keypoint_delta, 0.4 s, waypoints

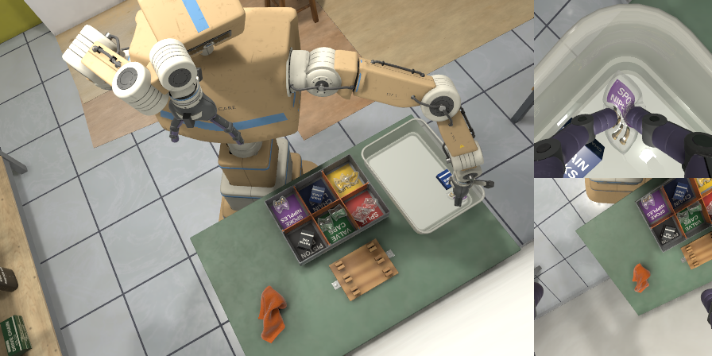R -243 822 432, -1 100 -9, 99 0 -10, 126, tips 0 -74 146, 0 74 147. L 447 1418 477, 15 99 -4, -23 0 -97, 7, tips 0 11 146, 0 -12 146. Base. Camera 1440, -12 92 37, 99 13 0

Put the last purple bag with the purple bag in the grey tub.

R500500500 L500483500501500508498499494t500489496i500515494 B500500500
